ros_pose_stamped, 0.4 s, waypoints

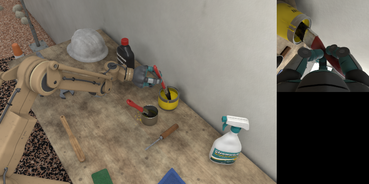R 657 -436 166, 14 -97 -21, 0 -21 98, 13, tips 0 -9 111, 17 10 118, -18 11 118. Camera -186 -485 941, 69 12 -72, 16 -99 0
pose: {position: {x: 0.6567, y: -0.4358, z: 0.1665}, orientation: {x: 0.776, y: 0.043, z: 0.054, w: 0.627}}
gripper: {position: 0.0130}
thumb: {thumb_x: 0.0000, thumb_y: -0.0095, thumb_z: 0.1110}
index: {index_x: 0.0173, index_y: 0.0100, index_z: 0.1181}
middle: {middle_x: -0.0184, middle_y: 0.0107, middle_z: 0.1181}

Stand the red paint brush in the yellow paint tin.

pose: {position: {x: 0.6561, y: -0.4318, z: 0.1245}, orientation: {x: 0.733, y: 0.040, z: 0.060, w: 0.676}}
gripper: {position: 0.0005}
thumb: {thumb_x: 0.0000, thumb_y: -0.0094, thumb_z: 0.1111}
index: {index_x: -0.0009, index_y: -0.0009, index_z: 0.1009}
middle: {middle_x: -0.0002, middle_y: 0.0005, middle_z: 0.1017}
